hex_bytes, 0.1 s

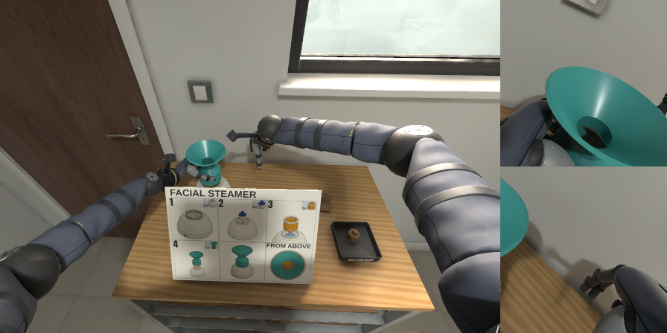R 24 540 588, -1 100 0, -15 0 99, 80, tips 15 -1 124, 24 94 125, 7 94 125, -10 40 66, -21 39 59. L -141 572 554, 84 51 19, 22 1 -98, 72, tips 16 -6 124, 21 -93 125, 4 -94 125, -13 -95 121, -28 -90 109. Base. Head -12 45. Camera 729, 0 71 71, 100 0 0

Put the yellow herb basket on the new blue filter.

8008008008008008002B28008008008008008008008008008008008008008008007C680481E8008008006627ED801801800800800800800800800800800800800800800800800800800
